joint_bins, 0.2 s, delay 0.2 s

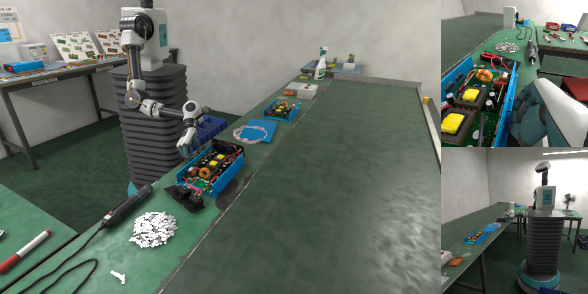R joints 6 23 82 -27 -77 129, 434 -531 14, 48 -26 -84, -39 -92 5, 0, tips 17 39 106, 19 53 108, 7 44 67, -10 41 60, -21 40 54. Torso joints 330. Base. Camera 751 -1349 556, -23 85 -48, 97 26 0

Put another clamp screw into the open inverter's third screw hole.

128 128 128 128 128 128 1 128 128 128 128 128 128 128 128 128 128 128 128 128 128 128 128 128 128 128
